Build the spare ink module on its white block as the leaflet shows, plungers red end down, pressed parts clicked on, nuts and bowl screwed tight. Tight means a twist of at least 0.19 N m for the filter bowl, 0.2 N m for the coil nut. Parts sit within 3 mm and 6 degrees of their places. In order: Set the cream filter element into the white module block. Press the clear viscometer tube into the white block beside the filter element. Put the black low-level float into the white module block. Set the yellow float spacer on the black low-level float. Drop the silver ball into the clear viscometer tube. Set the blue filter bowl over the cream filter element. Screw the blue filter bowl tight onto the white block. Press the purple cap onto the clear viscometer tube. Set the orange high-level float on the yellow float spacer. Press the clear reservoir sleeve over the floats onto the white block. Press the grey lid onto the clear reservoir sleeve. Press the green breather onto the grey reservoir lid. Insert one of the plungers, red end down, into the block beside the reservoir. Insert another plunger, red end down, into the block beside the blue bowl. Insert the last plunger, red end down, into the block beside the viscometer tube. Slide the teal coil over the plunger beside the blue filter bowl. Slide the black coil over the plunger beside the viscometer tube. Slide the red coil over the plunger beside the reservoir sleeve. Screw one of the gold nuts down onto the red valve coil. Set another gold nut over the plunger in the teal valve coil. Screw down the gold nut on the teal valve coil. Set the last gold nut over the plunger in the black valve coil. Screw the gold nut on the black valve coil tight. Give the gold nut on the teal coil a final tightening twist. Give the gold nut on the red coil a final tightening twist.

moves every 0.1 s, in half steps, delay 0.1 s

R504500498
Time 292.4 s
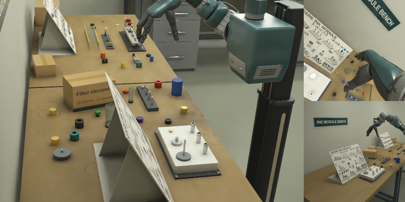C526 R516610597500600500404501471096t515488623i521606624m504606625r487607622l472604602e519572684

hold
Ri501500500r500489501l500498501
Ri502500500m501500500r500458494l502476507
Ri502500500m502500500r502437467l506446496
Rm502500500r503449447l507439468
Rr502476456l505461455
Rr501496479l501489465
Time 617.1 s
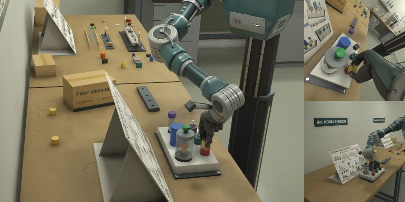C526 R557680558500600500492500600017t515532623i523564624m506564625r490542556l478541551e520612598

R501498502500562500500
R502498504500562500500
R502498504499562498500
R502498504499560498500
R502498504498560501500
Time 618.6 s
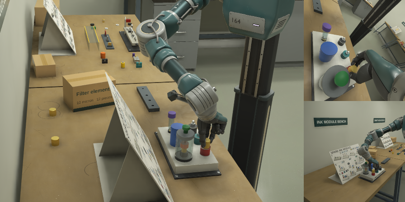C526 R557680559501600500541500591021t515529624i524565624m506565625r490542556l478541551e513610602

R503498501501378502500e542492469
R503500501501380502500t501498501i500501501m500497500r500498510l501498509e531504481
R503500501501380502500t501497501i500494501m500495500e514512497
R503500501501388502500i500491501e502518508
R503498501500428500500t501506499i499500500m500498499r500500502l500500502
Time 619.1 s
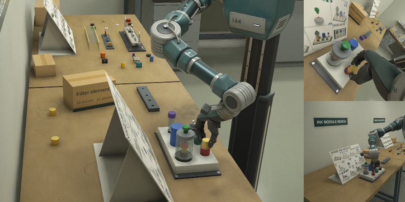C526 R557680558501600500440500580024t515526624i524566625m506565625r490540564l479539558e522609595

R502500499498472501500t502519495i499496497m500493496r500500498l500500498
Rt503530489i498490495m499488494r500500497
Rt503525491i499490496r500500497l501500497
R501498502500506500500t503527489i498488496m500486494r500500497l501501497
R501498502500526500500r500500497
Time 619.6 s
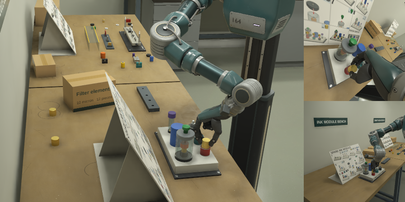C526 R558680558500600500418500557017t515532623i524564624m505563624r490540563l479539557e521610596

R500498500500548500500t503529488i498485495m500484493r500500497l500500498
R500500500500558500500m499483493r500500497l500500498
R501500502500562500500
R504500503500562500500t510530488i498489496m499482492r500501497l500501498
R503500501500490500500
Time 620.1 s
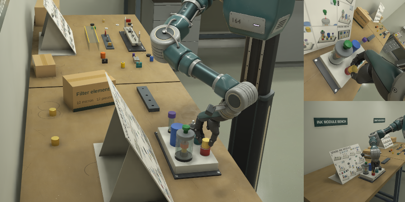C526 R557680558500600500450500587016t508532623i524561624m506564625r490540559l479540554e523615598

Rt514529488i497489496l500501498
hold
Ri497486495r499501499l500501499
hold
R500500500500500500500
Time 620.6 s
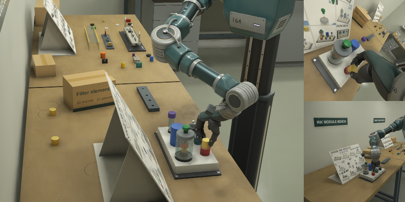C526 R558680559501600500442500581016t512532623i525564624m507563625r490542556l478542551e523613597

hold
Rt511530487r500501499
hold
R503500501
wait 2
R500500500
Rt511528488
R497500499t505514496i498493498m499492497
R496498497498496501500t499500500i500501500m500501500
R496498497498494501500t500499500
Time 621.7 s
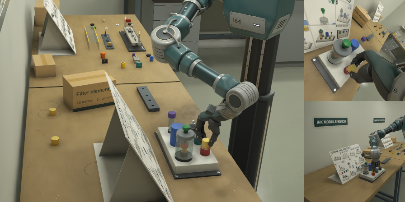C526 R558680559501600501442500581016t514532623i525564625m506562625r490543556l478542551e523613597

R497498499499494503500t501499500i500502500m501502500
R500498500499492503500t501498500i500502500m500502500
R500498500498488501500t502499500i499502501m499500500r500499502l500499502
R500498500500472500500t503500501i499497501m500499500r500498510l501497509
R501500502500450500500t502499501i499491501m500499500
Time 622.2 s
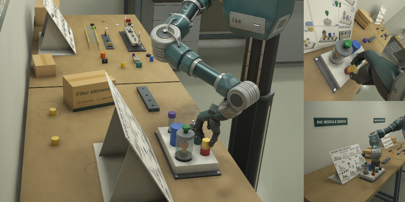C526 R557680558500600499436500577023t513528624i525567625m506566626r490542556l478542551e522612597

R503500501501452502500t502510498i499497499m500495498r500499506l501499505e496494500
R504500503t502516496i499496498m500492497r500501498l500501498
R503500501500494500500t502518494i499496497m500492497r500500497l501500497
R503498501t501520493i499493497m500491496r500500497l501500497
R501498502t501520493i499492497m499490496r500500497l501501498
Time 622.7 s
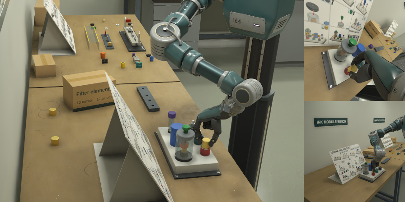C526 R557680558499600500418500557018t516531624i524564625m506564625r490541563l479539557e522611597

R501498502500516500500t501521493i498490497m499488496l501501498
R501498502500540500500m499488495r500501497l500500498
R501498502500556500500r500501497l500500498
R502498504500560500500t504523492m500487495l500500498e506512503
R504498503500552500500t507527490i499490497m500485494r500501498l500501498
